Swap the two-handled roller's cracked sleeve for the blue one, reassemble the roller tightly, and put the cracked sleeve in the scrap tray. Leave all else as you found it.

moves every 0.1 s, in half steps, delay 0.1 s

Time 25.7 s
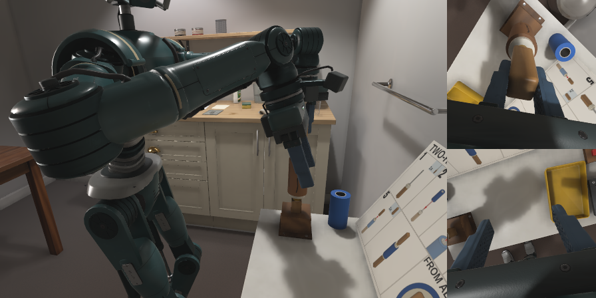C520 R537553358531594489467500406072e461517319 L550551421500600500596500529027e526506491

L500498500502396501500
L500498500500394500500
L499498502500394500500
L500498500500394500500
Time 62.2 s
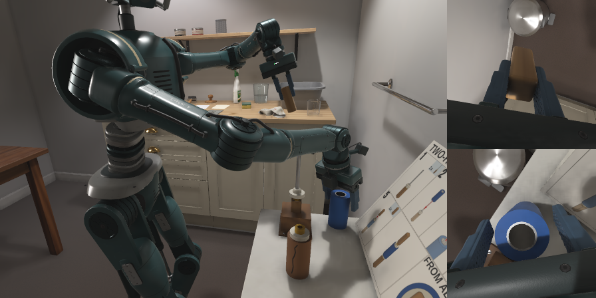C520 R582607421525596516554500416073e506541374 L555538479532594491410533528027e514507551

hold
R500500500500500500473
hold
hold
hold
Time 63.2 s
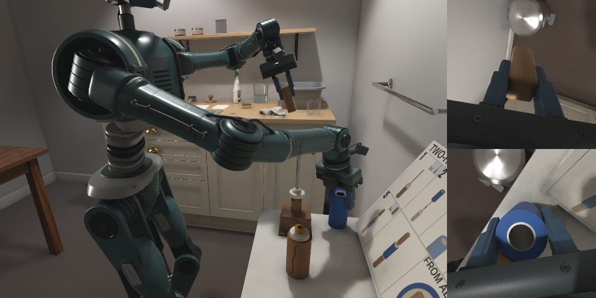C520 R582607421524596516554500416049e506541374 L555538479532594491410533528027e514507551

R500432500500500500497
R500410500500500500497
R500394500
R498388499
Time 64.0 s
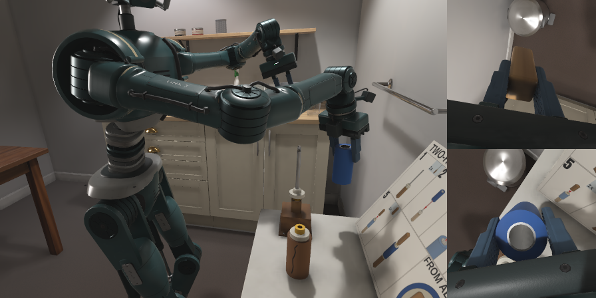C520 R581566421525596516552500414048e509523366 L555538479532594491410533528027e514507551

R459396496500526500500
R447404497500534500500
R432418497500534500500
R422434496499530502500
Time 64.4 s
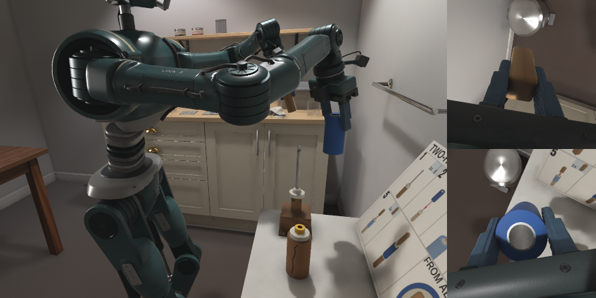C520 R573547421528595511535500406048e509517363 L555538479532594491410533528027e514507551

R418462496499520502500
R420488497499510502500
R436502498
R455504497
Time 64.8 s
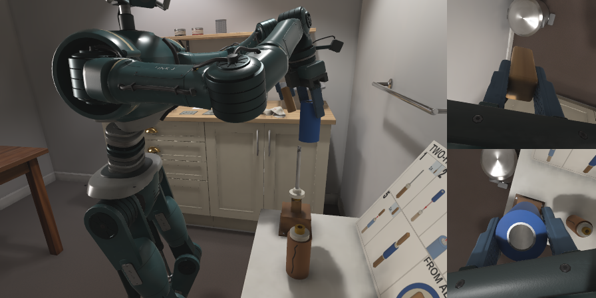C520 R556540420529596507524500403048e506514357 L555538479532594491410533528027e514507551

R477504501
R491504502500500500500
hold
R500500500
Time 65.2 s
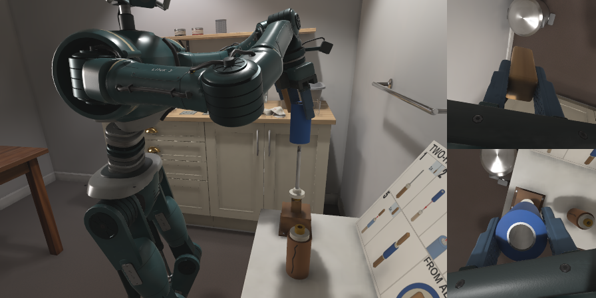C520 R552541420529596507523500403048e505515354 L555538479532594491410533528027e514507551

R500500500
R500516500
R502536501
R502560501
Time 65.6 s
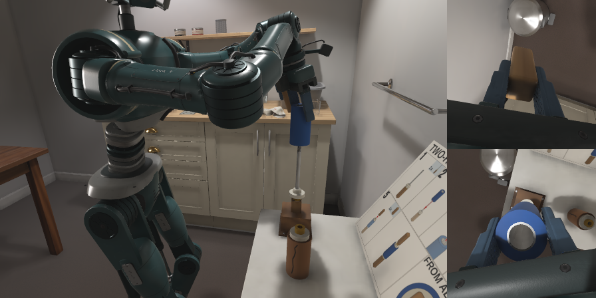C520 R552543420529596507523500403048e504515354 L555538479532594491410533528027e514507551

R499580502
R498596499
R500600500
R500590500502500501505
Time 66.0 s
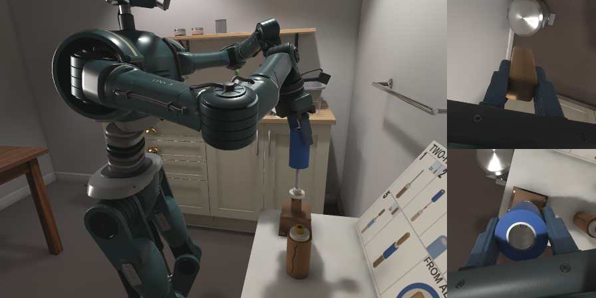C520 R553564420529596507523500403050e502526352 L555538479532594491410533528027e514507551

R499572502
R498548499
R498530499
R500518500
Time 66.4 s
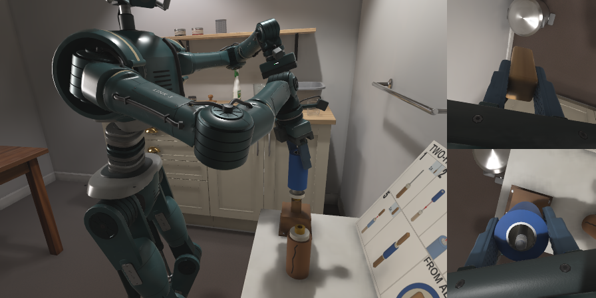C520 R552575420529596507523500403051e500531352 L555538479532594491410533528027e514507551

R500516500
R500514500
R500514500
hold
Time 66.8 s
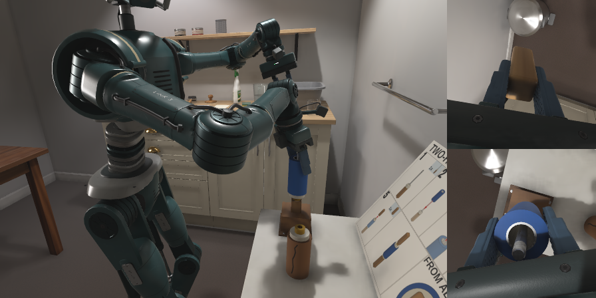C520 R552578420528596507523500403051e499533352 L555538479532594491410533528027e514507551

hold
R500504500
hold
R500506500500500500511
hold
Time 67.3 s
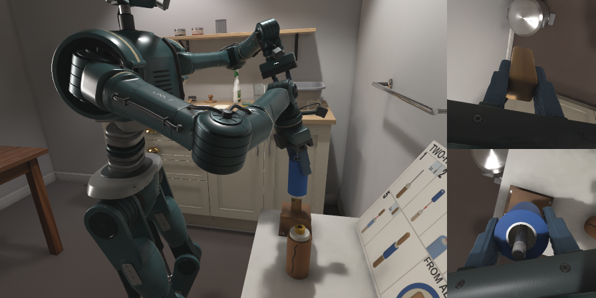C520 R552578421529596507523500403051e499533352 L555537479532594491410533528027e514507551

hold
hold
R499496502
R500480500
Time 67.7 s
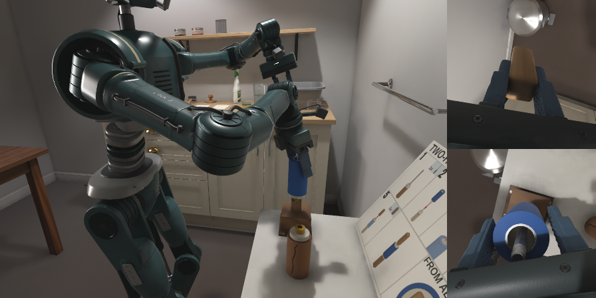C520 R552579420529596507523500403062e499533352 L555538479532594491410533528027e514507551

R500460500
R500434500
R499418498
R496410484
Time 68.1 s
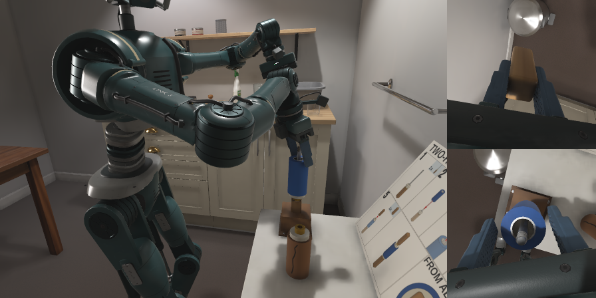C520 R552567421529595507523500403062e501528352 L555538479532594491410533528027e514507551

R492420464
R485450431
R479486402499502502500
R476516391500510500500
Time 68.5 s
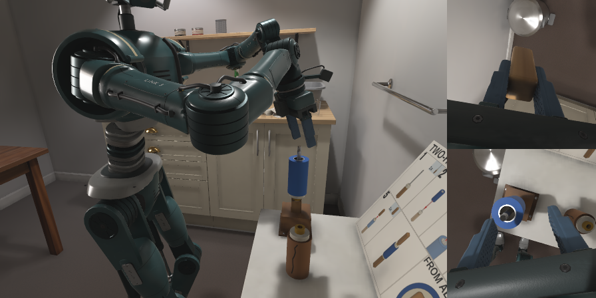C520 R549556408529596507523500403062e495523342 L555538479532594491410533528027e514507551

R477534393501518498500
R480552404501528498500
R483564416501536498500
R485576425499538496500
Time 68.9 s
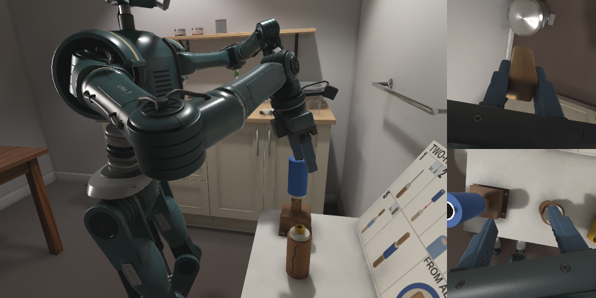C520 R545564389531595503508500400062e483525332 L555537479532594491410533528027e514507551

R486580433499536496500
R490580451501526498500
R496572472501516498500
R500558487
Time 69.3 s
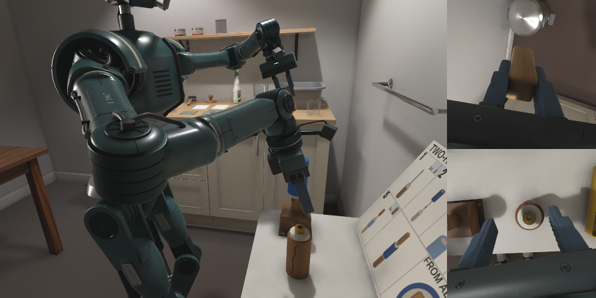C520 R543580377533594496486500401062e473529326 L555537479532594491410533528027e514507551

R499542496
R500522500
hold
hold
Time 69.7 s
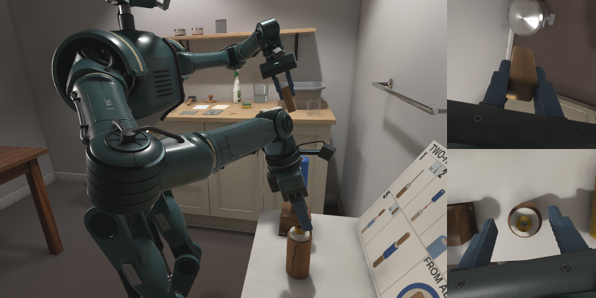C520 R543587376533594495484500401062e471532327 L555538479532594491410533528027e514507551

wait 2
R494512500
R489526503
R489534503
R493534502
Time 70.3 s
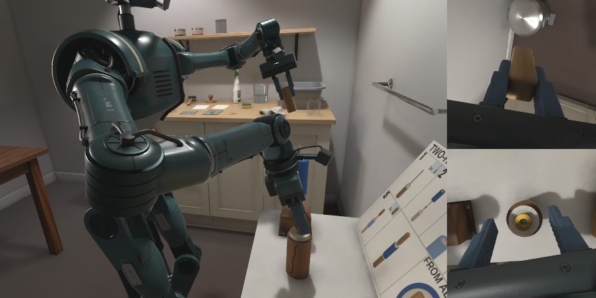C520 R541592376533594495484500401062e470534327 L555538479532594491410533528027e514507551

R498530499
R498526499
R500516500
hold
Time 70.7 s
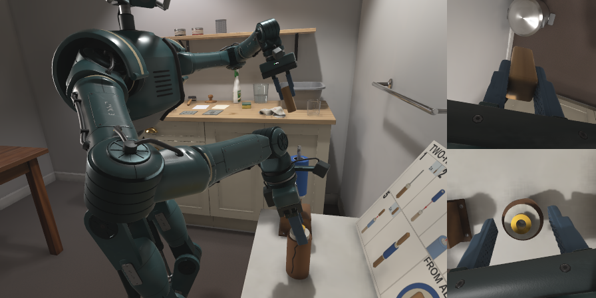C520 R541597376533594495484500401062e469536327 L555538479532594491410533528027e514507551

hold
hold
R500500500500502500473
hold
R500500500500500500500
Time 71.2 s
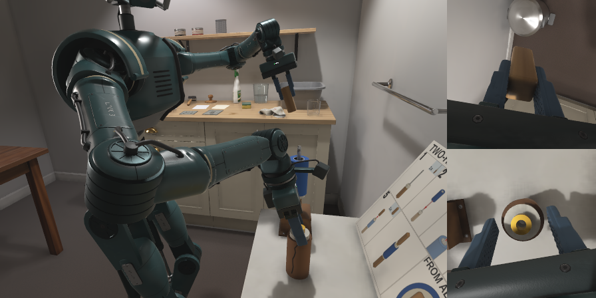C520 R541597376533594494484500401051e469536327 L555538479532594491410533528027e514507551

hold
hold
hold
R500500500500500500494
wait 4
R500488500
R500474500
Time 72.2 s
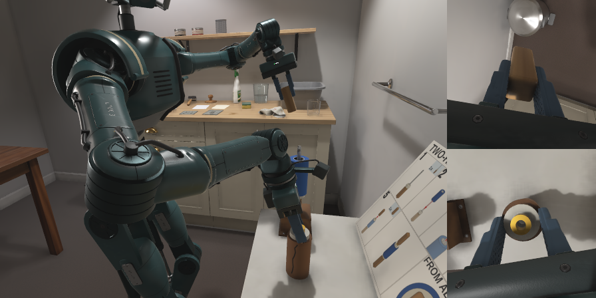C520 R541597376533594495484500401041e469536327 L555538479532594491410533528027e514507551

R500462500e504480495
R500456500
R501446498
R500436500
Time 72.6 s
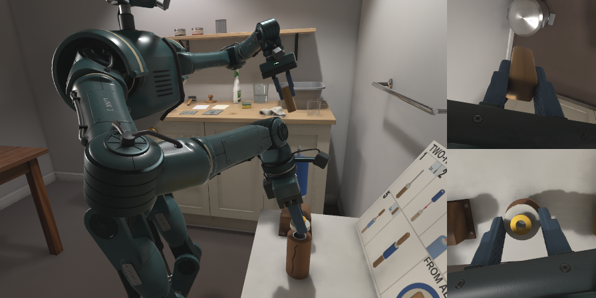C520 R541589376533594495484500401041e470532326 L555537479532594491410533528027e514507551

R498428506500498500500
R499428512500494500500
R501430523499488502500
R502434534499484502500
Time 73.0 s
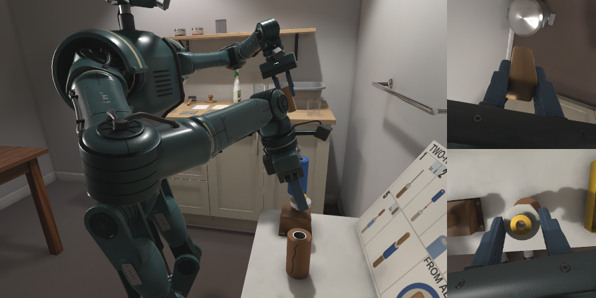C520 R541576377533594495486500401041e471528325 L555538479532594491410533528027e514507551

R501440546500478500500
R501444552500476500500
R502448557500474500500
R502450557500474500500
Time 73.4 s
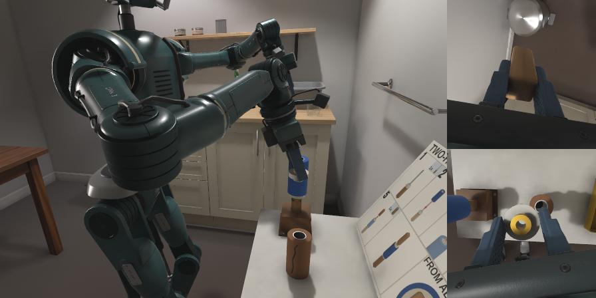C520 R541562388533594501502500400041e480525329 L555538479532594491410533528027e514507551

R501452559500474500500
R502458563500478500500e547480533
R503470568500482500500
R504480572500488500500
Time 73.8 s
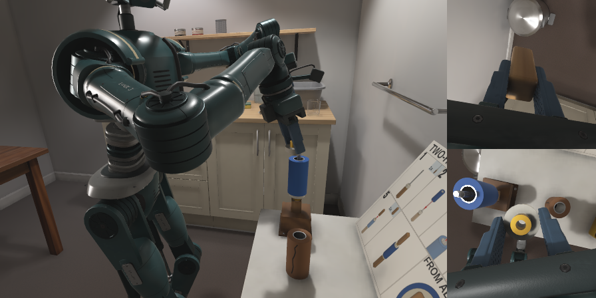C520 R542553399533594506518500402041e486522334 L555538479532594491410533528027e514507551

R502492571
R501502567
R501510552
R502514534501500498500
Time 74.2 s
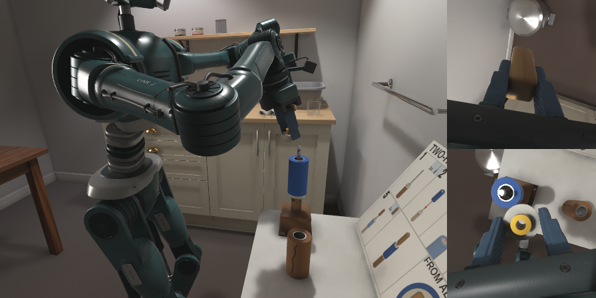C520 R542551414532594508523500403041e496521343 L555537479532594491410533528027e514507551

R502520515
R498520506
R499512502
R500504500
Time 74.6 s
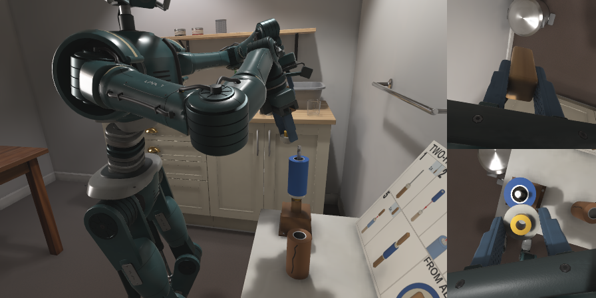C520 R543555418533594508523500403041e499523347 L555537479532594491410533528027e514507551

hold
hold
R515500505
R531500507
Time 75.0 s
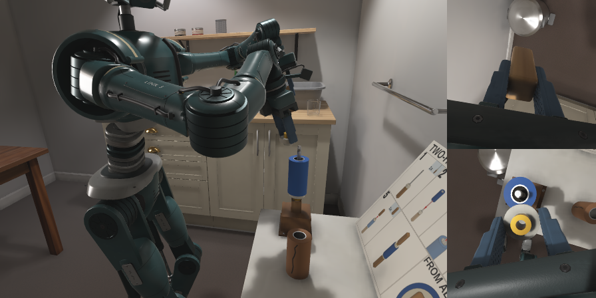C520 R543555418533594508523500403041e499524347 L555537479532594491410533528027e514507551

R541502510
R537504509
R524506505
R510510503
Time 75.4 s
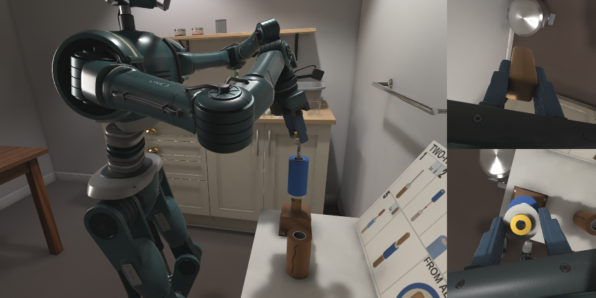C520 R551556420532594508523500403041e501523350 L555538479532594491410533528027e514507551

R502512501
R500512500
hold
hold
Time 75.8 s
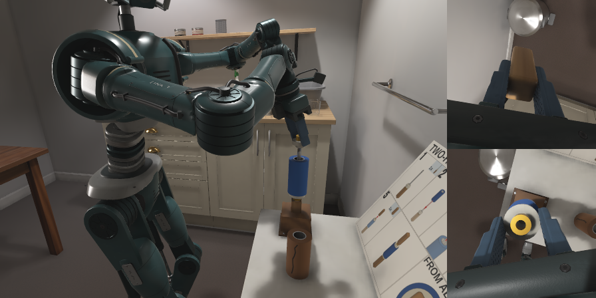C520 R551558420533594508523500403041e501524350 L555538479532594491410533528027e514507551

hold
R500508500
R500516500
R500520500
R499518502
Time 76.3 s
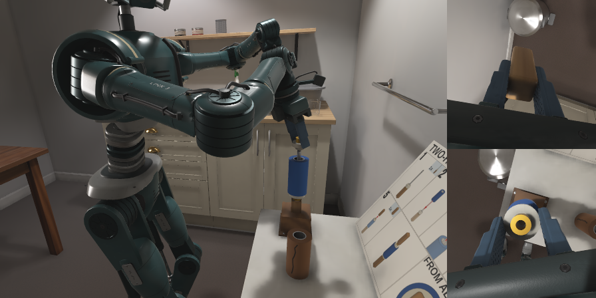C520 R551560420533594508523500403041e500526350 L555538479532594491410533528027e514507551

R498518501
R498526499
R499536498
R501538498
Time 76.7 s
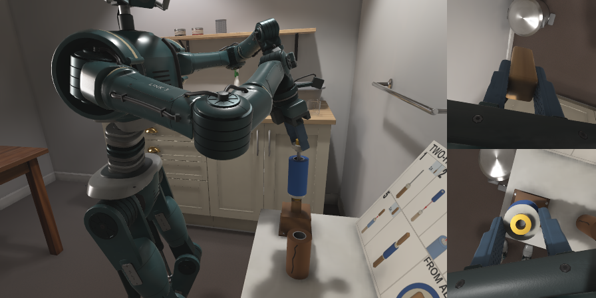C520 R551562420534594508523500403041e500526350 L555537479532594491410533528027e514507551

R500520500
R499516502
R500512500
hold
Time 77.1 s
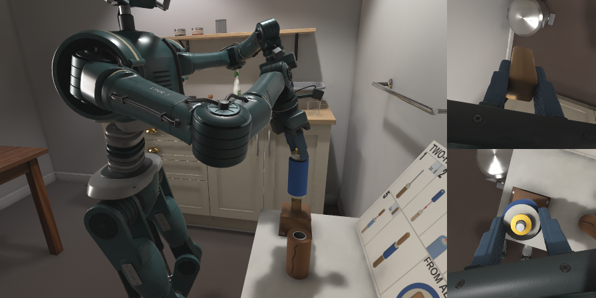C520 R551568420533594508523500403041e499529350 L555537479532594491410533528027e514507551

hold
hold
R500500500499500502519
hold
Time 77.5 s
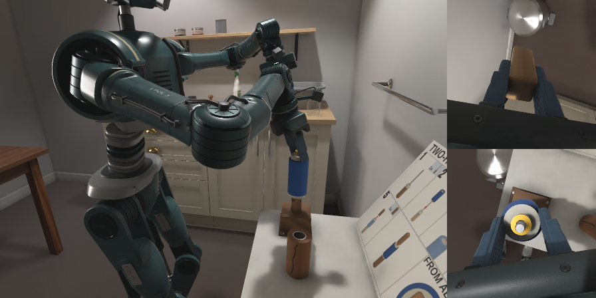C520 R551569420533594508523500403043e499530350 L555537479532594491410533528027e514507551

hold
hold
R500500500
hold
R500492500
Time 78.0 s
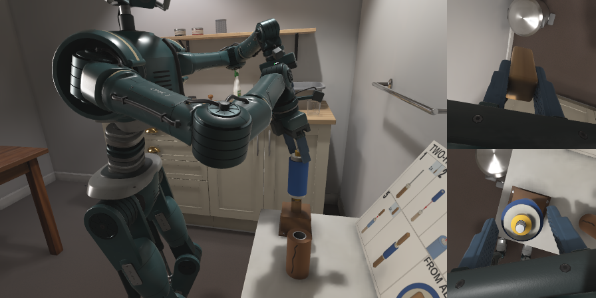C520 R551569420532594508523500403060e499529350 L555538479532594491410533528027e514507551

R500476500
R500456500
R499436498
R496438478500500500512
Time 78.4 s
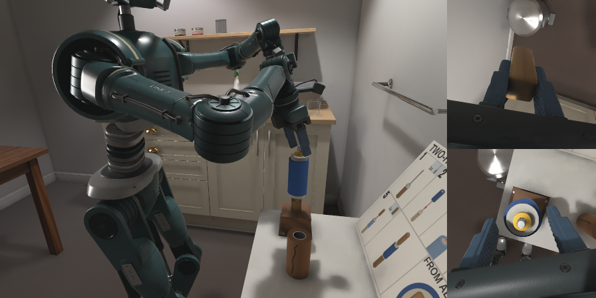C520 R551562420532594508523500403060e500527350 L555538479532594491410533528027e514507551

R491456445
R486482414 L499500489500498500500
R484500399500504500500 L498500472501496504500
R482522399500510500500 L496500449502494509500
